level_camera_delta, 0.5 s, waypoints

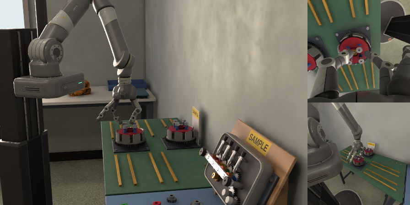R -136 454 1662, 0 100 0, -100 0 9, 31, tips 0 -28 176, 30 122 159, 0 26 178, -30 122 159. Base. Camera 594, 0 22 98, 100 1 0

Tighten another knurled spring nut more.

R500500507500371500497t500500501i500503499m500499500r500502498 B500500500
